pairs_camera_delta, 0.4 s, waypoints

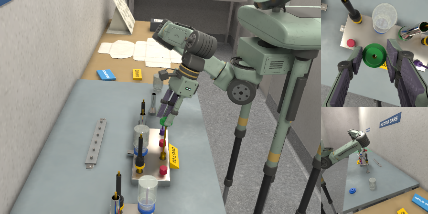R 19 30 1064, -40 85 34, -30 -47 83, 38. Base. Camera 715, 7 -88 -47

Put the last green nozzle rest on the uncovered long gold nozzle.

position x=-4 y=+41 z=+21 grip=-9
